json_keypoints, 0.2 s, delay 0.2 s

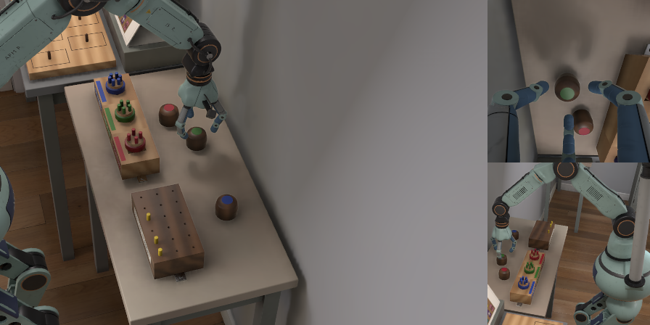R 531 59 70, -1 0 -100, -89 46 1, 70, tips 0 -43 147, 37 22 147, -37 21 147. Base. Camera 84 -1274 1427, 28 63 -72, 94 -33 7
{"arm": {"points": [532.0, 59.8, 190.0, 570.7, 39.0, 69.6, 490.7, 79.9, 70.4], "thumb": [0.0, -43.3, 146.8], "index": [37.1, 21.5, 146.8], "middle": [-37.0, 21.4, 146.5]}, "base": [0.0, 0.0, 0.000]}

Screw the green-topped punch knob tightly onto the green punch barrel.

{"arm": {"points": [535.1, 62.3, 176.3, 573.9, 41.5, 56.0, 493.9, 82.5, 56.7], "thumb": [0.0, -43.4, 146.8], "index": [37.1, 21.6, 146.7], "middle": [-37.0, 21.5, 146.4]}, "base": [-0.1, 0.2, 0.000]}
